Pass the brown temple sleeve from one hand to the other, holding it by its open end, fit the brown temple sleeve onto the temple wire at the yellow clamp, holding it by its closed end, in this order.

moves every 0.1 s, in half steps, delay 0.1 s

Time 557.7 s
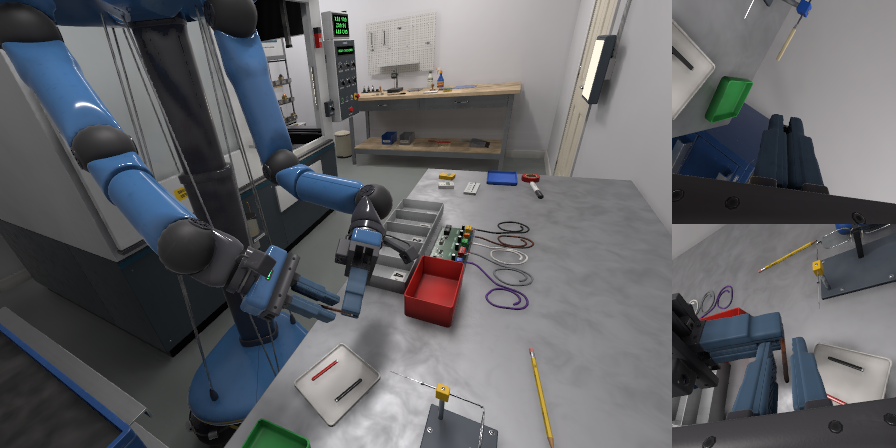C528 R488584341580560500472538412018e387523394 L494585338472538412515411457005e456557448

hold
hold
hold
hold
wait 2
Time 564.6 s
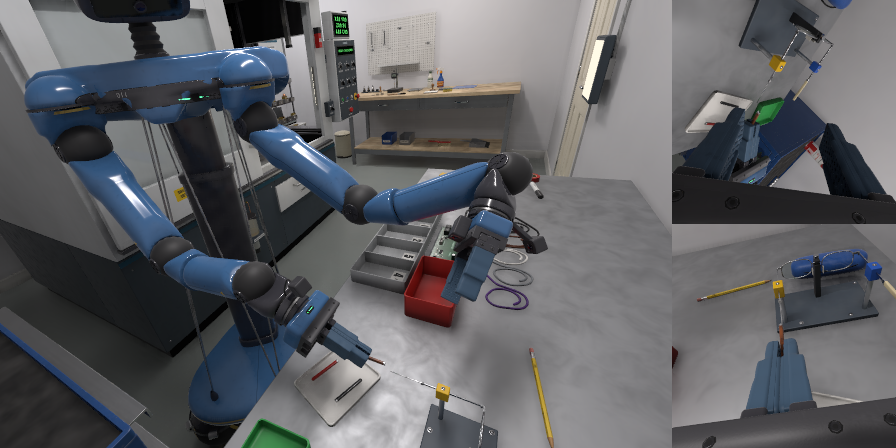C528 R499606334580541456452500412003e388592406 L536583340447558439500428431070e505576419

R500514500e501522498 L499514502e501520498
hold
hold
hold
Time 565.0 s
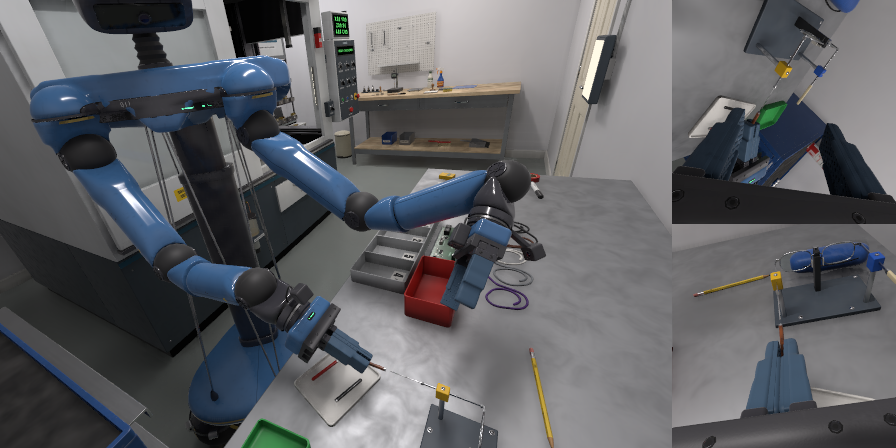C528 R500608333580541456452500412003e389597406 L536586340447558439500428431070e506580419

hold
hold
R501500498
R505500497500498500500
R508500497
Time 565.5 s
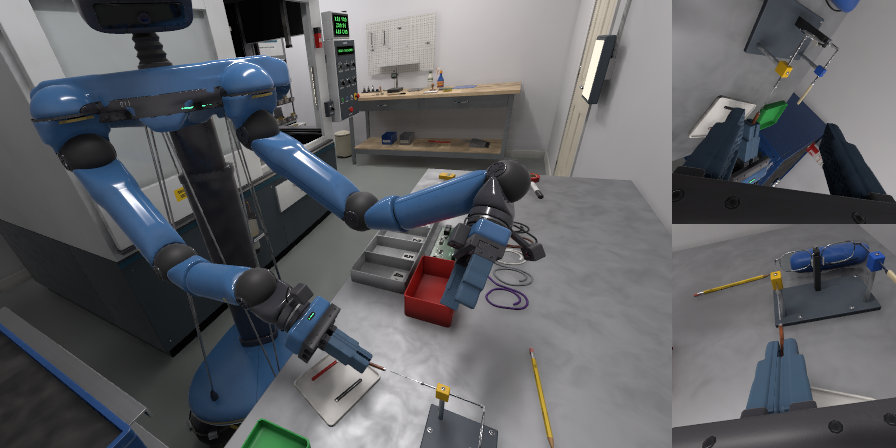C528 R500609333580541456452500412003e389597406 L536586340447558439500428431070e506580419

R510500495
R510500495
R508500497
hold
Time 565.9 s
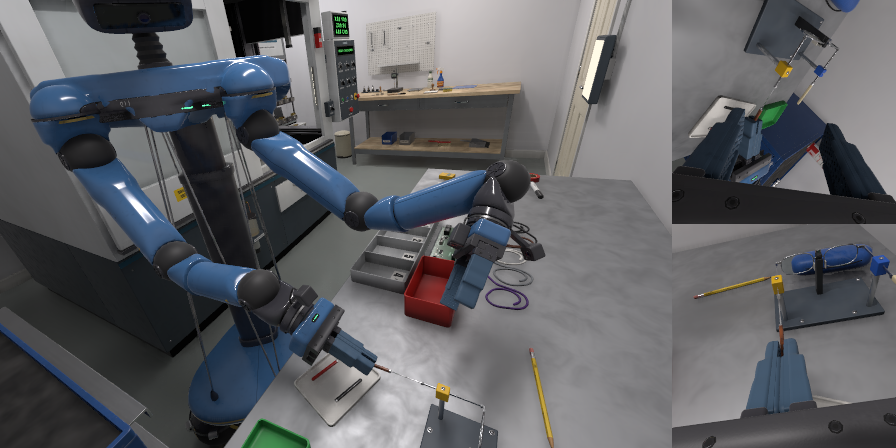C528 R502608332581541457453500412003e390595404 L535586340447558439500428431070e506580419

hold
R500502500
R500502500500500500500 L500500500
hold
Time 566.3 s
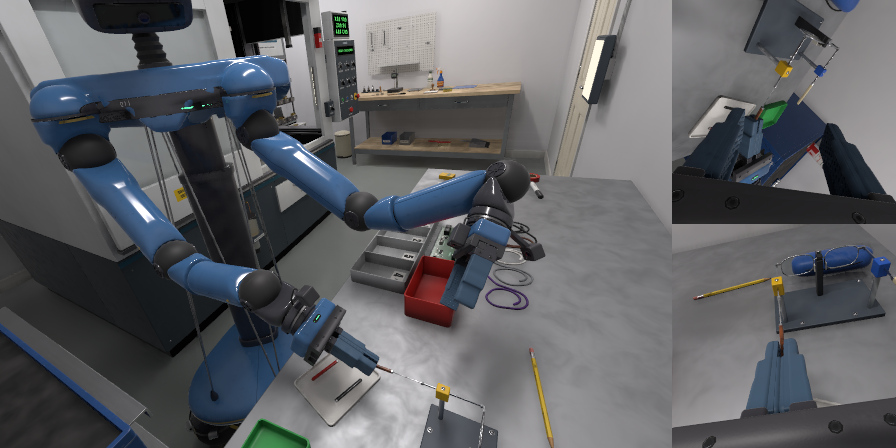C528 R502608332581541457453500412003e391594404 L535586340447558439500428431070e506581419

R501502498
R508500497
R515500492
R519500490
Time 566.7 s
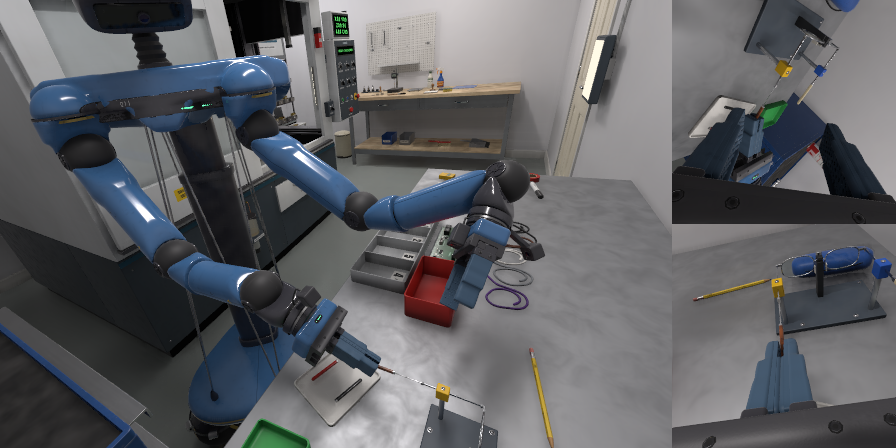C528 R503608331581541457453500412003e391593404 L535586340447558439500428431070e506581419

R519502490
R519502490
R519502490
R522502487
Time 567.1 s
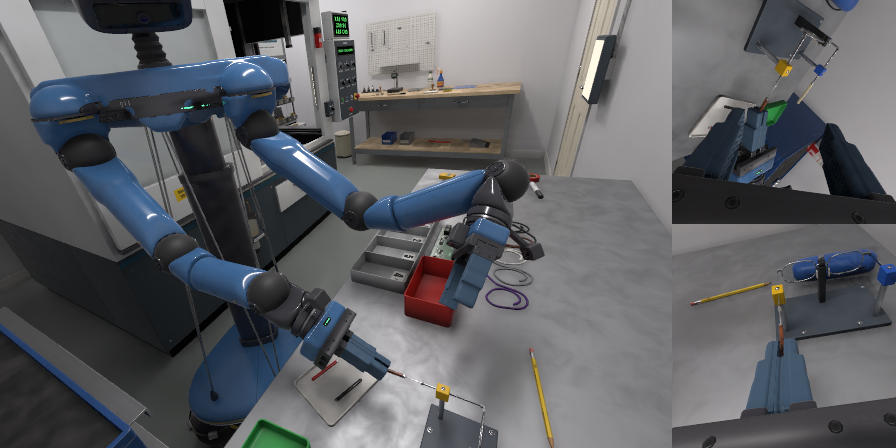C528 R507608330580541457453500412003e395588402 L535586340447558439500428431070e506581419

R525502487
R526502485
R525502487
R519502490
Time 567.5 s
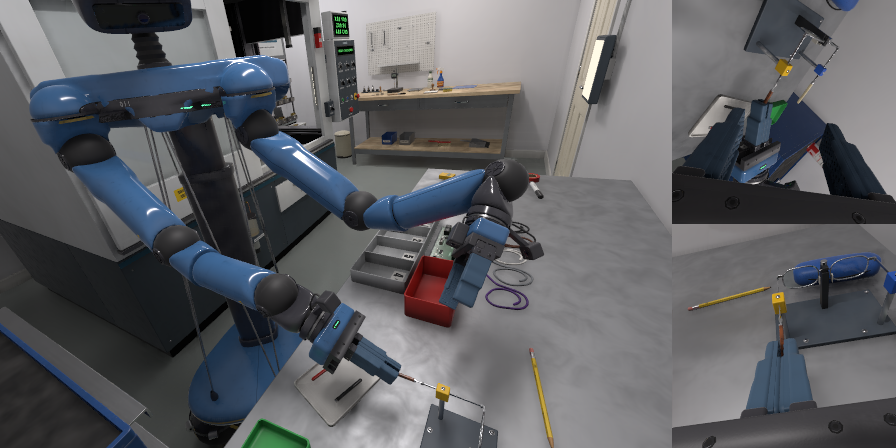C528 R511608327580541457453500412003e398582399 L535586340447558439500428431070e506580419

R514502493
R510500495
hold
hold
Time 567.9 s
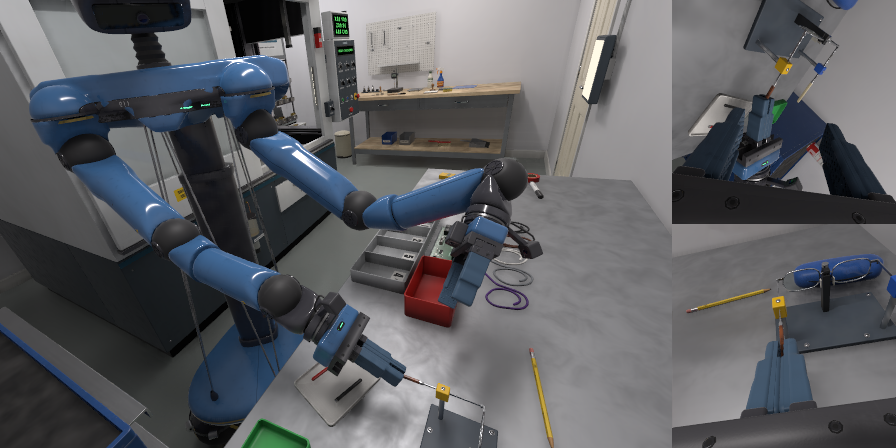C528 R512608327580541457453500412003e401577398 L535585340447558439500428431070e506581419

R504500498
R499500502
R499500502
R499500502
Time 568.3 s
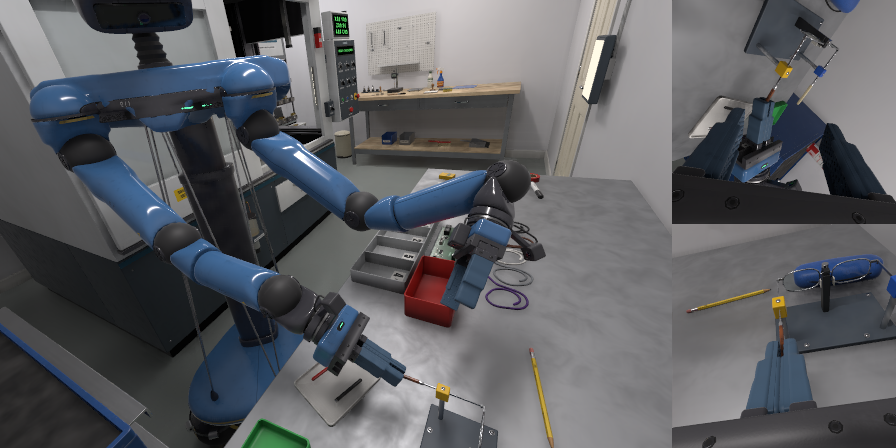C528 R512608327580541457453500412003e400579399 L536586340447558439500428431070e506580419

hold
L500498500
R500500500
hold
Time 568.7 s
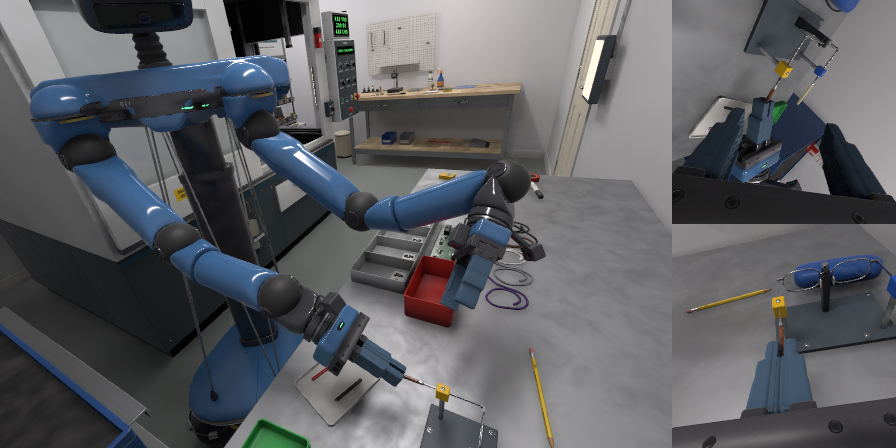C528 R512608327580541457453500412003e400580399 L536586340447558439500428431070e506580419

hold
hold
R500500500500500500513
L499500502
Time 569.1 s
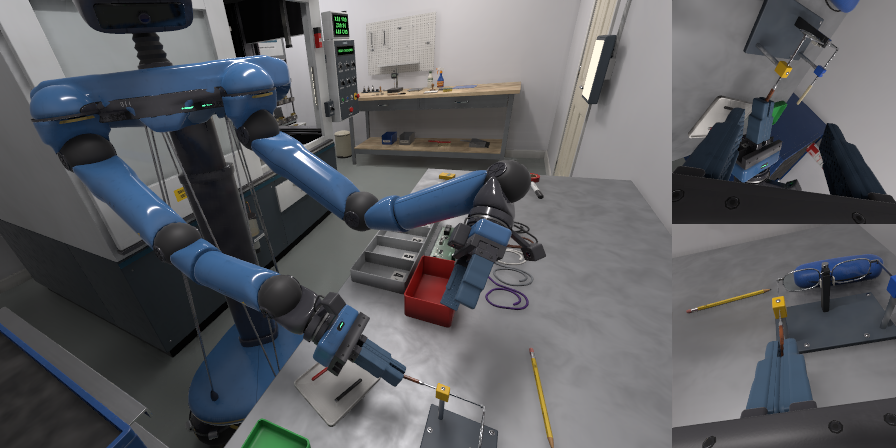C528 R512608327580541457453500412003e400579399 L536586340447558439500428431070e506580419

hold
hold
R498498499500500500524
R489494506
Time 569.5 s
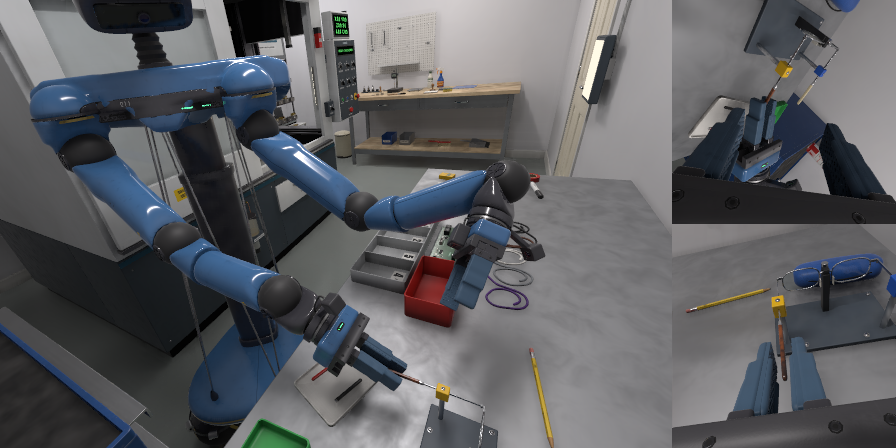C528 R512609327580541457453500412024e400579399 L535586340447558439500428431070e506581419

R477488514
R463482521
R452474525
R452476525
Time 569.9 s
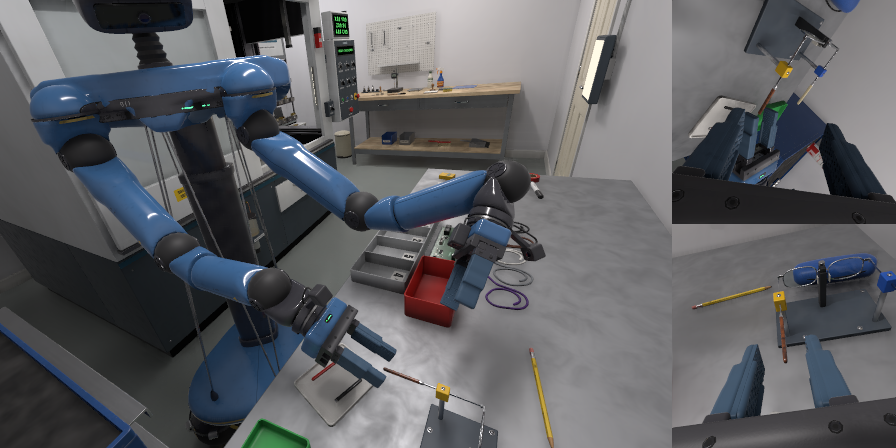C528 R506606330580541457453500412040e395587401 L536586340447558439500428431070e506580419

R459478523
R470482516
R478488510
R488494505
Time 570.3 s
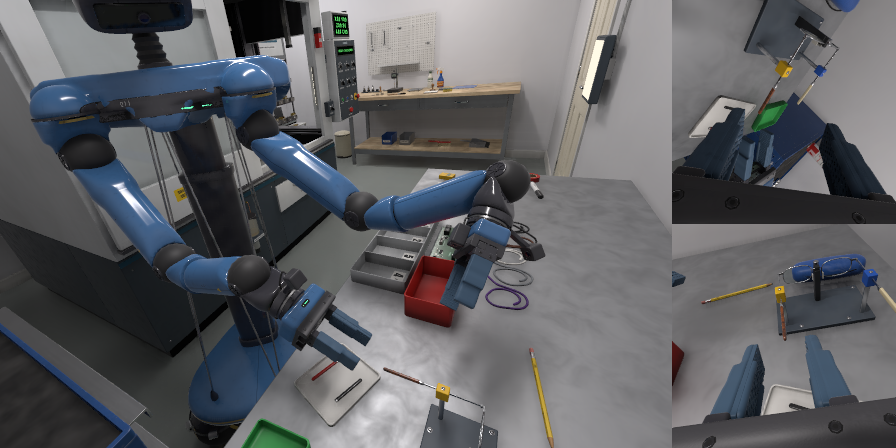C528 R498601335580541457453500412040e388597406 L535586340447558439500428431070e506580419

hold
hold
R502498501
hold
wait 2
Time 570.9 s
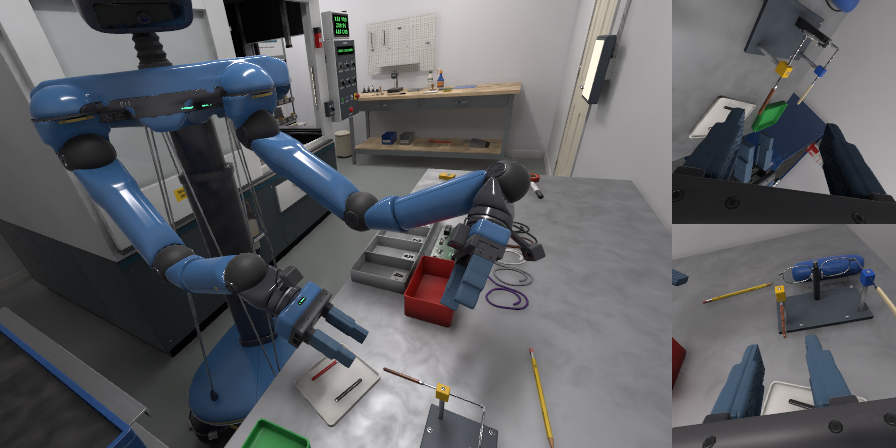C528 R497601335580541457453500412040e387598406 L536586340447558439500428431070e506581419

hold
hold
hold
hold
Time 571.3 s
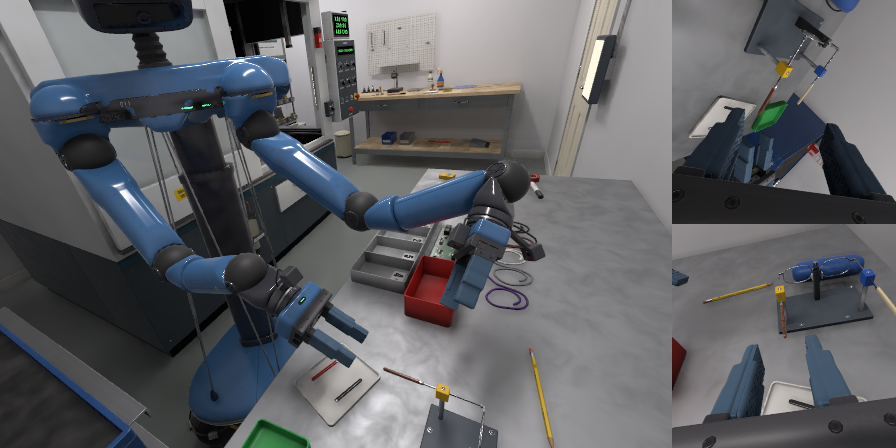C528 R497601335580541457453500412040e387598406 L535586340447558439500428431070e506581419

hold
hold
hold
hold
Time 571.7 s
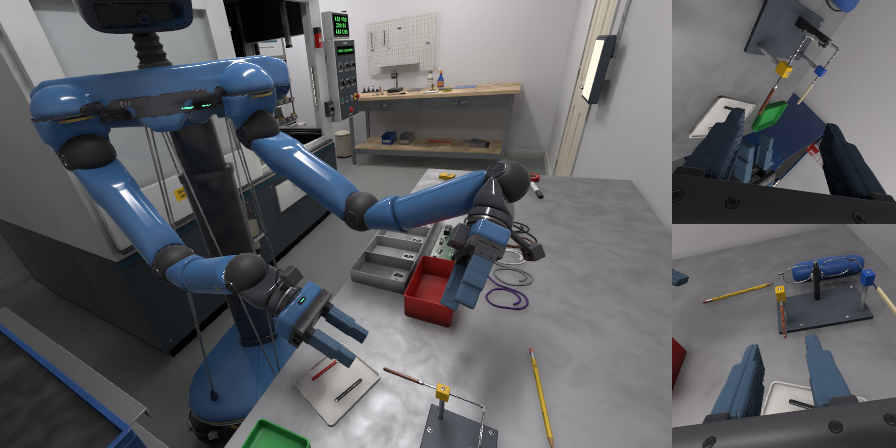C528 R497601335580541457453500412040e387598406 L535586340447558439500428431070e506581419

done
